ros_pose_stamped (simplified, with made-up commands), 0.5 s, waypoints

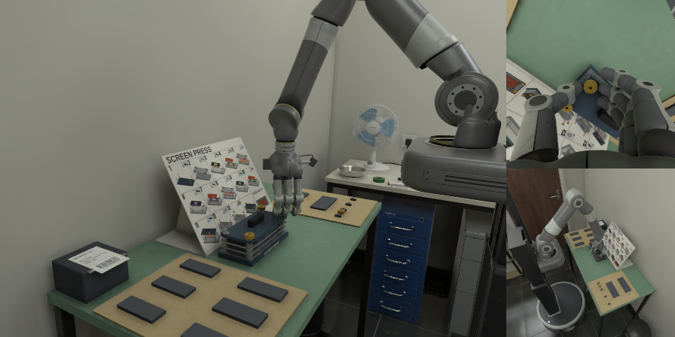R 498 6 100, 0 0 -100, -64 77 0, 29, tips 0 -28 176, 30 25 178, 0 25 178, -30 25 177. Base. Camera 89 968 481, 46 -85 -24, -88 -48 2
pose: {position: {x: 0.4981, y: 0.0060, z: 0.1000}, orientation: {x: 0.341, y: -0.940, z: 0.001, w: 0.001}}
gripper: {position: 0.0294}
thumb: {thumb_x: 0.0000, thumb_y: -0.0276, thumb_z: 0.1756}
index: {index_x: 0.0303, index_y: 0.0250, index_z: 0.1778}
middle: {middle_x: 0.0000, middle_y: 0.0251, middle_z: 0.1780}
ring: {ring_x: -0.0303, ring_y: 0.0250, ring_z: 0.1775}
base: {forward: 0.0000, left: 0.0000, turn_left: 0.000}

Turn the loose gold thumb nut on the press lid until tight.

pose: {position: {x: 0.4979, y: 0.0056, z: 0.0998}, orientation: {x: 0.339, y: -0.941, z: 0.001, w: 0.001}}
gripper: {position: 0.0067}
thumb: {thumb_x: 0.0000, thumb_y: -0.0189, thumb_z: 0.1741}
index: {index_x: 0.0303, index_y: 0.0188, index_z: 0.1773}
middle: {middle_x: 0.0000, middle_y: 0.0184, middle_z: 0.1773}
ring: {ring_x: -0.0303, ring_y: 0.0201, ring_z: 0.1775}
base: {forward: -0.0001, left: 0.0000, turn_left: 0.000}
